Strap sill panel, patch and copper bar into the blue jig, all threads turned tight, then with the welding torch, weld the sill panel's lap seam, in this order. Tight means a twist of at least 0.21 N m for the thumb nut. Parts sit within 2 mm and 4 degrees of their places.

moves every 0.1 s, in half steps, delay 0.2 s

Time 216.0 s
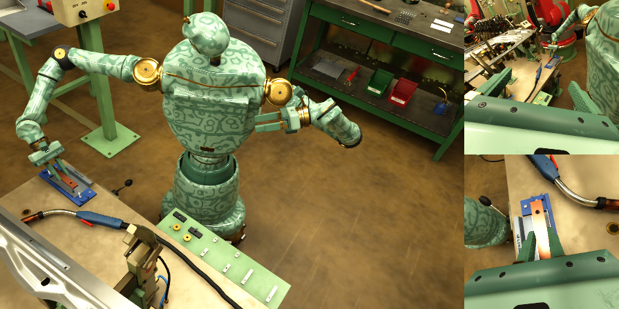C544 R370775475553578465445500416024e366683542 L538674463404529497510541591110e634706497

hold
R500498500
hold
hold
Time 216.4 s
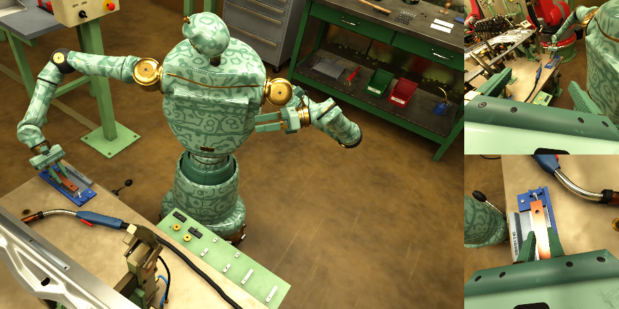C544 R370776475552578466445500416024e366684542 L538674463404529497510541591110e634706497

R500500500
R500504500
R500508500
R500508500
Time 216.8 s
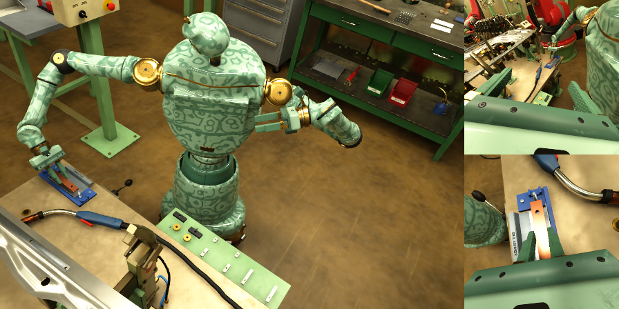C544 R370777475553578466445500416024e366684541 L538674463404529497510541591110e634706497

R500506500
R500506500
R499506502
R499508502
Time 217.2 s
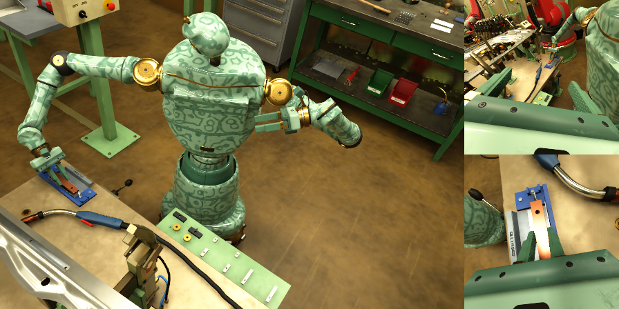C544 R370779474553578466445500416024e366685540 L538674463404529497510541591110e634706497

hold
R500498500
hold
hold
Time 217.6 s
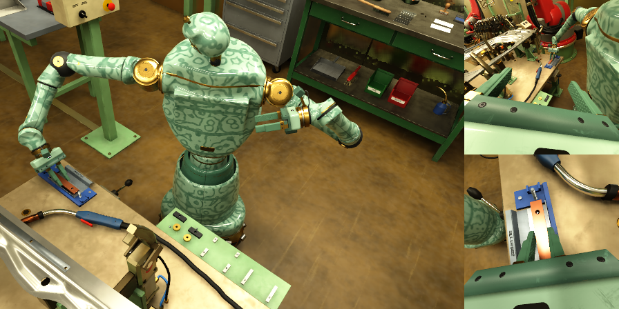C544 R370780475552578465445500417024e366685540 L538674463404529497510541591110e634706497

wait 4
R500500500
R500504500500498500500
hold
R500504500
hold
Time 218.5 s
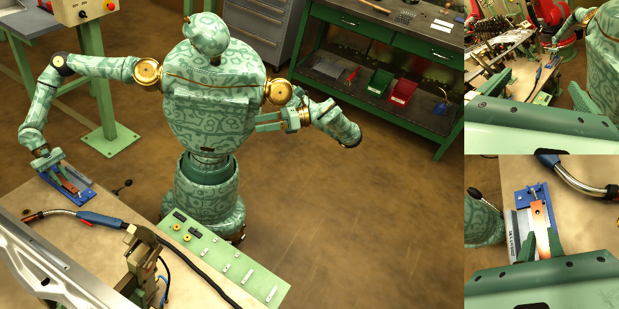C544 R370780475552578466445500416024e366686540 L538674464404529497510541591110e634706497

hold
R500498500500500500500
hold
hold
hold
R500498500
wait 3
R500500500500500500510
R500500500500500500509
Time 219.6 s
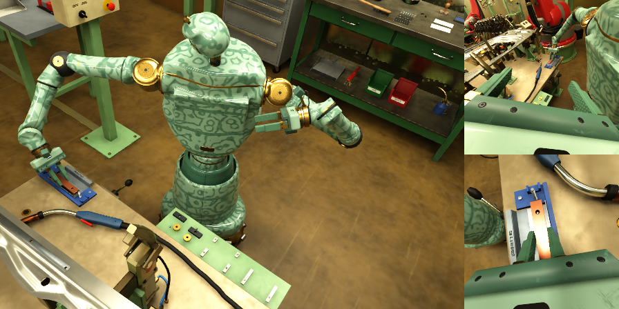C544 R370780475552578466445500416024e366685540 L538674463404529497510541591110e634706497

hold
R498500499
hold
hold
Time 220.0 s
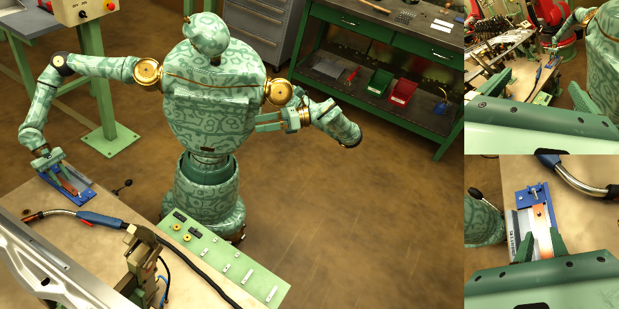C544 R370780475553578466445501416032e366685540 L538674464404529497510541591110e634706497

R504474497
R512450494
R544452486
R580472476
R598490472
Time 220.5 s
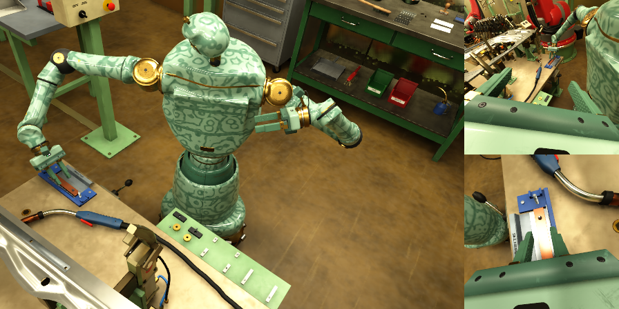C544 R372773474552578466445500417033e367682544 L538674463404529497510541591110e634706497

R601496469500500500500
R604500468
R606500469499500502500
R603500470
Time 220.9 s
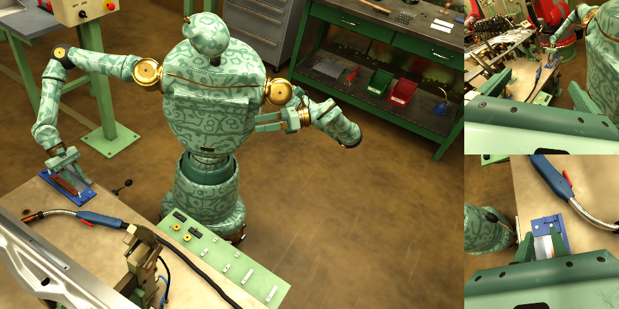C544 R396771467552578466445500416033e366681543 L538674463404529497510541591110e634706497

R604500468
R604502468502502501500
R603502470502502501497
R603500470
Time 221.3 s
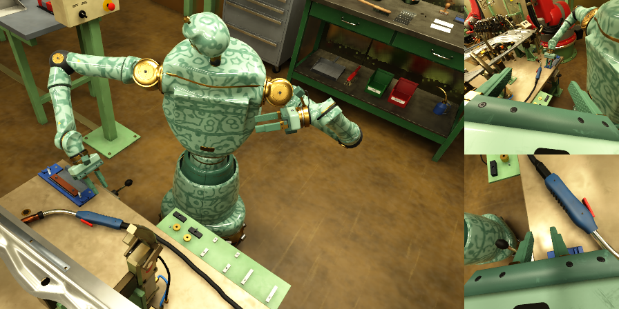C544 R418772461551579466445500416033e366687535 L538674463404529497510541591110e634706497

R604500468
R604500468e514550429
R604500468499502502500
R602500467
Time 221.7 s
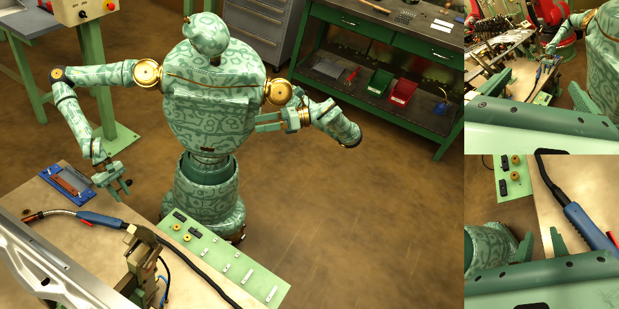C544 R438772455551579467445500417033e368698523 L538674463404529497510541591110e634706496

R604502468
R603502470502502501500
R603502470
R603500470499502502500
